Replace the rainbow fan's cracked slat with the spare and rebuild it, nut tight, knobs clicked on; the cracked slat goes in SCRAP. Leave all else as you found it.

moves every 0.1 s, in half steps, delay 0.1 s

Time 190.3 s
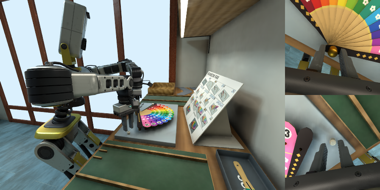C516 R483585385501600500430501429024e452519320 L492581437500600500529500404030e471519506

L500500500500388500500e500490494
L500500500500388500500
L500498500500388500500e498484496
L499500502500390500500
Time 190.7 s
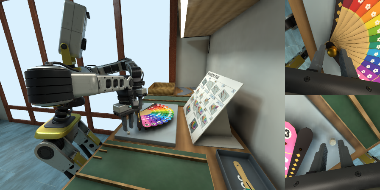C516 R483585385500600500430501429024e452519320 L492581437500600500590500456030e471517505

L500500500500388500500e497484497
L500500500500388500500
L500500500500388500500
L500500500499388502500e497486497
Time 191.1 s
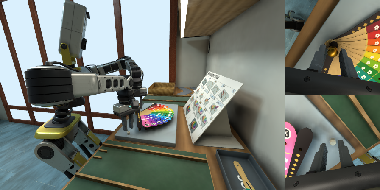C516 R483585385500600500430501429024e452519320 L492581437500600500593499536030e470514505

L500500500499388502500
L500500500500388500500e495478493
L500500500500388500500
L500500500500388500500
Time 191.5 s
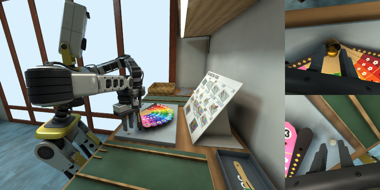C516 R483585385500600500430501429024e452519320 L492581437500600500537500593030e470510504

L500500500500388500500e495482493
L500500500500390500500
L500500500500390500500
L500500500500388500500e494478492
